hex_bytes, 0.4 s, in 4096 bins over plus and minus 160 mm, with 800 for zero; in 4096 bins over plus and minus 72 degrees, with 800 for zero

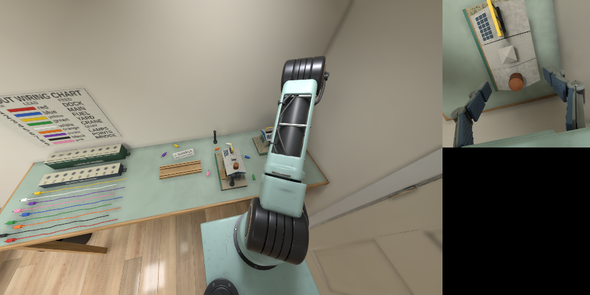R 381 616 629, 0 100 -1, -18 1 98, 106. Base. Head -11 52. Camera 741, 0 79 62, 100 0 0

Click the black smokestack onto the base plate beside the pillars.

9D884055380280F898892800800800800800
